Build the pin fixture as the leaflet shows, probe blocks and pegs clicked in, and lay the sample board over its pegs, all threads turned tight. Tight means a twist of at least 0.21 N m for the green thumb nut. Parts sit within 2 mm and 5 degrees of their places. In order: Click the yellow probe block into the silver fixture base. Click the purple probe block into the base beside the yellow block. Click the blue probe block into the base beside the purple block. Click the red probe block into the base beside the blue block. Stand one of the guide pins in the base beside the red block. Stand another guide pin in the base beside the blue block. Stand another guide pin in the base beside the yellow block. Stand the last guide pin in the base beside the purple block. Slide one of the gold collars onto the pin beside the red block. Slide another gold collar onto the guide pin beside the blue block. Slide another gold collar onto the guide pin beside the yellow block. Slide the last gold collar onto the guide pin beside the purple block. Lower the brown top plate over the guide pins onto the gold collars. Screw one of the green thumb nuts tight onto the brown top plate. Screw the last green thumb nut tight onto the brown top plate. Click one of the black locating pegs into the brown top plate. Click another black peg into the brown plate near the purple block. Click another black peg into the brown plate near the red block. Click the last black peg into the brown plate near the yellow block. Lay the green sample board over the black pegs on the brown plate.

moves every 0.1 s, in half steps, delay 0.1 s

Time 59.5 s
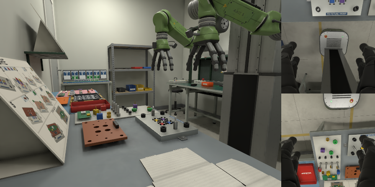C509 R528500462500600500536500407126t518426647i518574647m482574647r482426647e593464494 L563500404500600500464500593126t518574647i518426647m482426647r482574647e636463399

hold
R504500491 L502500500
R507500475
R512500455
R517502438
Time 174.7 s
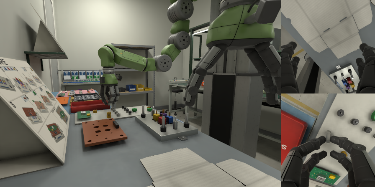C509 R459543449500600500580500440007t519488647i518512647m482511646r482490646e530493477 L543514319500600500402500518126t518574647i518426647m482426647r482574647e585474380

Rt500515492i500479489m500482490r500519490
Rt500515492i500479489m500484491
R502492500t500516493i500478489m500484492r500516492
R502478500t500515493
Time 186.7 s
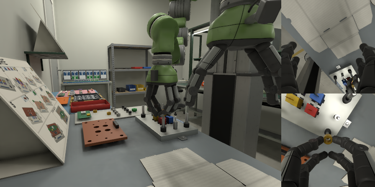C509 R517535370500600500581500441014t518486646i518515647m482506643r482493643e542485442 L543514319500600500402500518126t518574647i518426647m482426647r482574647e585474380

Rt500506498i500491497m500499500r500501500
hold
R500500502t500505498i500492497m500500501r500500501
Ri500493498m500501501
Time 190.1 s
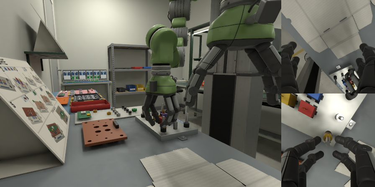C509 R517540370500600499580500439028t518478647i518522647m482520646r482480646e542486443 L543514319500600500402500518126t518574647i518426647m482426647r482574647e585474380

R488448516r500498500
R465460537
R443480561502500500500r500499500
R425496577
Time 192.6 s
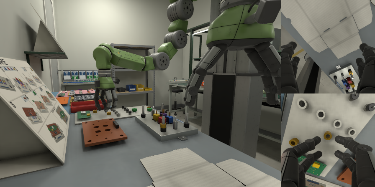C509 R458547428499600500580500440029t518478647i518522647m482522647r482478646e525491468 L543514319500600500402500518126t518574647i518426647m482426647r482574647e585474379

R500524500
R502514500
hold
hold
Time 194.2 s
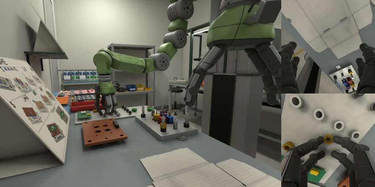C509 R458552428500600500580500440015t518485646i518516647m482512645r482488645e525492468 L543514319500600500402500518126t518574647i518426647m482426647r482574647e585474379

R502488502t500514494i500479491m500488495r500512495
R504470501t500511495i500483493m500493497r500507497
R516450491t500509497i500487495m500496499r500504499
R538438478t500507498i500490497m500499500r500501500
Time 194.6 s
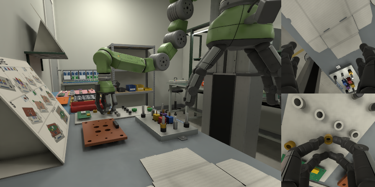C509 R458550428499600500580500440013t518486646i518515646m482506643r482494643e525491468 L543514319500600500402500518126t518574647i518426647m482426647r482574647e585474379

R559444466500494498500t500505499i500492498m500501501r500499501
R576460456500480498500t500504498i500494498m500502501r500498501
R588476448500472498500t500503498i500495498m500503501r500497501
R597484442500472498500t500503499i500496499m500503501r500496501
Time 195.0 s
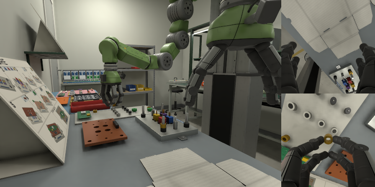C509 R469539422499600499583500445014t518486647i518516647m482507644r482492644e530491467 L543514319500600500402500518126t518574647i518426647m482426647r482574647e585474379

R601484441500476500500t500502499i500497499m500504501
R604486439500478500500t500503499m500502501
R604486439500478498500
R604486439500476498500t500505499i500494498m500498500r500502500
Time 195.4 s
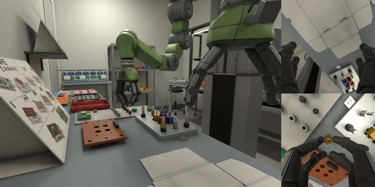C509 R489536409499600500592501461015t518485646i518517647m482511645r482489645e539492466 L543514319500600500402500518126t518574647i518426647m482426647r482574647e585474379

R603486441500476498500t500505498i500493497m500497498r500503499
R603484441498476498500
R603486441498478498500t500504499i500494498m500500499r500501500
R603484441498478498500t500503499i500495499m500502501r500498501
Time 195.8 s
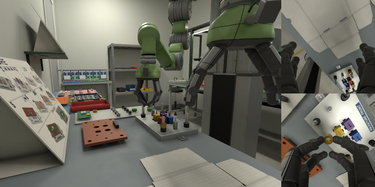C509 R510533397499600500597501477015t518486646i518516647m482508644r482491644e545491463 L543514319500600500402500518126t518574647i518426647m482426647r482574647e585474379

R599486442500476498500t500505498i500493498m500500501r500501500
R592488447500472498500t500504499i500494499m500500501r500499500
R582496455498474500500i500495499m500501501
R572506463t500503499i500496499r500498501
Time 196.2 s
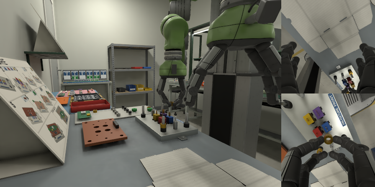C509 R531530384499600501600501494015t518486646i518517647m482509645r482491645e549489456 L543514319500600500402500518126t518574647i518426647m482426647r482574647e585474379

R553516473498494498500t500502499m500502501r500498501
R528524486i500497499m500502500r500498501
R509522496m500502500r500498500
R502512502
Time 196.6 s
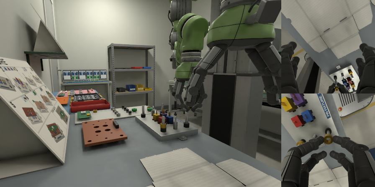C509 R542533378500600501600500502015t518485647i518517647m482511646r482489646e552490452 L543514319500600500402500518126t518574647i518426647m482426647r482574647e585474379

hold
Rt500502500r500499501
Rt500502499
Ri500496499m500499500r500501500
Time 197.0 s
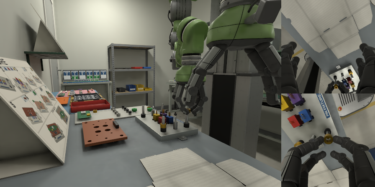C509 R542535378500600500600500501016t518485647i518517647m482512646r482487646e552490452 L543514319500600500402500518126t518574647i518426647m482426647r482574647e585474379

Ri500497499r500501500
Rm500500501
Rm500501500
hold
R500500502r500499500
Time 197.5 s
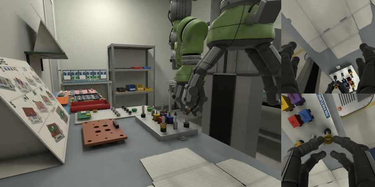C509 R542535378500600500600500501016t518485646i518517647m482512646r482488646e552490452 L543514319500600500402500518126t518574647i518426647m482426647r482574647e585474379

R498504502
R500512502i500496499m500499500r500500499
R501512504t500504499i500495498m500498499r500502499
R501506504i500493498m500496499r500504499
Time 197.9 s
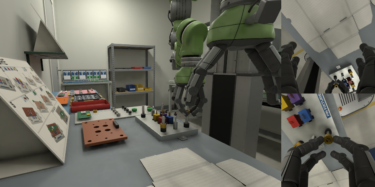C509 R542537378500600500600500501016t518485646i518517647m482512646r482487646e552491452 L543514319500600500402500518126t518574647i518426647m482426647r482574647e585474379

R500500502t500505498i500493497m500496499r500504499
Rm500498500r500502500
Rt500503499i500495498m500501500r500499500
R502502502i500496499m500502501
